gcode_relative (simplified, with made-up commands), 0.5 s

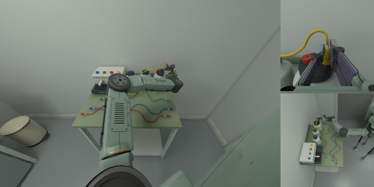R 742 -585 209, 88 -48 1, -48 -88 2, 12. Base. Head -30 41. Camera 229 -42 556, 65 -38 -66, -50 -87 0

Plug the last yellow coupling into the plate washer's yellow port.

G91 G1 X0.0 Y0.0 Z0.0 A0.0 B0.0 C0.0 S26.4
